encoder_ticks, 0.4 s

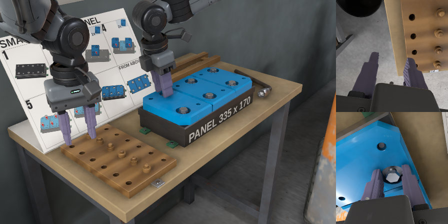R joints 4 4 -55 75 -15 -84 -6, 266 -3 80, -3 -18 -98, 97 -26 1, 30. L joints -20 48 -25 105 -48 -50 66, 205 315 112, 0 0 -100, -34 -94 0, 40. Torso joints 727. Base. Camera -361 656 511, 60 -64 -48, -74 -68 -1
2099,2096,1423,2907,1876,1093,1981,30,1816,2589,1760,3240,1503,1477,2802,40,727,0,0,2048

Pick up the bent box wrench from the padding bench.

2084,2102,1440,2959,1866,1053,1978,30,1815,2589,1761,3241,1503,1477,2803,40,727,0,0,2048
